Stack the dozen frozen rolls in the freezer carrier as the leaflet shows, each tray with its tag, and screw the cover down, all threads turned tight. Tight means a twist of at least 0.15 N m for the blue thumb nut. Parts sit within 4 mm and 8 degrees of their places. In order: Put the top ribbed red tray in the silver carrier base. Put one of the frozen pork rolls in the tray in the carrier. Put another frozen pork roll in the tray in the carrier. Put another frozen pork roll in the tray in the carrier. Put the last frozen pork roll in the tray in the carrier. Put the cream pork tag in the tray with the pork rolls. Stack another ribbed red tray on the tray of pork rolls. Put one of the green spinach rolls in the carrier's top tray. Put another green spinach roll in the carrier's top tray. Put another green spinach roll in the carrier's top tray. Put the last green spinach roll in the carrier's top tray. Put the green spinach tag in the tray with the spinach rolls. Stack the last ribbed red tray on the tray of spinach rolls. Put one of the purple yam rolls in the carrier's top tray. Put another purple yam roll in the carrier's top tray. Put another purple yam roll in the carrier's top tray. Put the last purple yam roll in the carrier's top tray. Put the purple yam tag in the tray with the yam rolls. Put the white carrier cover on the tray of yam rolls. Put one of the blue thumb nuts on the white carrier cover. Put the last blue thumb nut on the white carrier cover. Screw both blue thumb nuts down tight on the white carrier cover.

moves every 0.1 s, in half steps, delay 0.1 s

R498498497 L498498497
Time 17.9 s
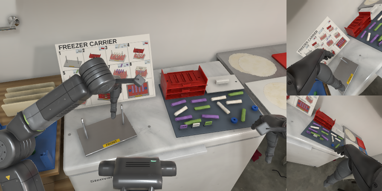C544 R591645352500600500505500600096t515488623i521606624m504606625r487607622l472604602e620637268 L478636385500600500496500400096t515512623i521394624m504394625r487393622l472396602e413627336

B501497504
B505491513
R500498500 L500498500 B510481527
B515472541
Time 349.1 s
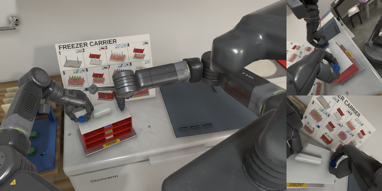C544 R479662407499600500487500599020t514527624i524562625m506563625r490540557l478540552e561613402 L444661389501600501405501470021t515473624i524437626m506438625r491459558l479460552e429613309

R503498498500424500500t501499500i500503500m500502500e560488525 L501500497498424501500t500502500i500499500m500498500
R503498498500398500500t500498500i500503500m500502500 L501500497498396501500t500502500i500498500m500498500e456496412
R503498498500394500500m500503500 L502498499500394500500t500503500i500498500m500498500
R502498499500400500500t499499499 L503498501502400499500t500501500i500498499m500500499
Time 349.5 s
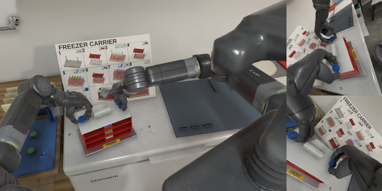C544 R479661407500600500443500582026t515525625i524566625m506566625r491539558l478539553e569611405 L443661389499600499429499429026t515475624i524434626m507434626r491460558l479460553e425613299

R502498499501406502500i500502500r500500501l501500501e554490512 L503498501502408499500t500499500
R501498497499412503500r500500502l501500502e540480509 L504496499502412499500
R501496497499414503500 L503496498502416499500i500497500m500497500r500500502l500500502e498508489
R502496499499414503500t500501500r500501504 L503496498502416499500i499498500r499499505
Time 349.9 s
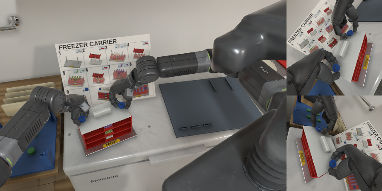C544 R479662407501600500406501534028t515524624i524568625m506568625r491539560l479539554e580609408 L443661389500600500484500401027t516475624i524433625m507434625r491460558l479460553e421608290

R502496499499414503500m501501500l500500502 L502500499500414500500l500501505
R501498497498414501500r500501503 L501496502500414500500r500500504
R501498497498412501500r499501503 L503498501500412500500m499500500r500501503l501501504
R502498499499410503500r499500502l500500502e446542483 L502498499500410500500r500500502
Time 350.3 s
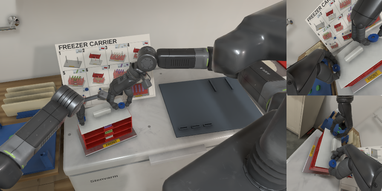C544 R479662407501600500403501476028t515525624i524568625m506569625r491540563l479539556e580610408 L443661389501600500541500409029t515475624i524431625m507431625r490460564l478461558e422611292

R502498499501400502500r500500502 L502498499498400501500r500500502
R502500496500400500500t500502500i500497500m500497500l500500503 L502498499498402501500t500501500i500502500m500503500
R501496497500434500500t500503500i500496500m500495500r500500501 L504498499498436501500i500504500m500504500
R501496497500476500500i500496500 L502498499498476501500m500504500
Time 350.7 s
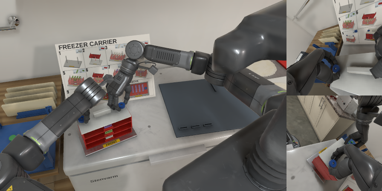C544 R479662407500600499437499422026t515526624i524567625m507567625r490540566l479539559e567615404 L443661389501600501587500451029t515476624i523432625m506433625r490460566l479461559e427614304

R503496498502502499500t500498500i500496500m500495500 L502498496498500501500i500504500m500504500
R503498498502518499500i500495500m500495500 L502496496498516501500i500504500m500504500
R503498501502554499500m500499500 L503498498498552501500i500504500m500504500e477488462
R501500502500588500500t500501500i499500500m500499499 L502500499500588500500i500504500m500505500
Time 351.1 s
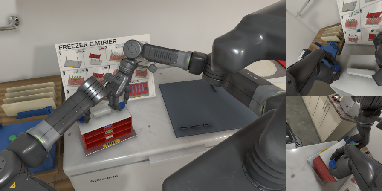C544 R479661407500600500434500425023t515525624i524562626m507563626r490540566l478539559e565615403 L443661389500600500586500449024t515476624i524437625m506437625r490460566l479461559e428615306

R504500502501602502500t501508499i499498499m499496498r500500499l501500499 L503498498500602500500t500498500i500501500m501500500
R504498502501596502500t501514497i498494498m499493497r500500497l501500497 L506498498500596500500t500493499i499503499m500501499r500500499l500499499
R503498501501590502500t502517496i498491497m499491497 L507498500500592500500t501486497i499506497m500504497r500500497l500500498e482488455
R503498501499590503500r500500497e525496505 L506500498501590497500t501484496i499509497m499507497l501500497e487478466
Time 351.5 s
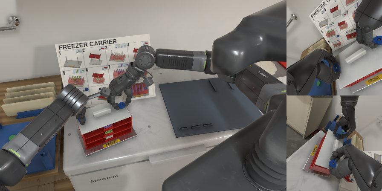C544 R479662407501600500402501480020t515527624i524563625m506562625r490540564l479539558e579615407 L443661389499600499537500407022t515474624i524436626m506438625r490460565l479461559e422612294

R503496501499588503500i499490497m500492497r500500497l500500498 L506498498501590497500i499509497r500500497l501500497
R503496501498588501500i499490497l501500498 L506498498501588497500t502486496i498511497m500508497r500500497
R503498501500586500500t501515496r500500497l501501498 L506496498502586499500r500500497l501500497
R504498499500586500500r500500497l500501498 L505498497502586499500r500500497l500500498
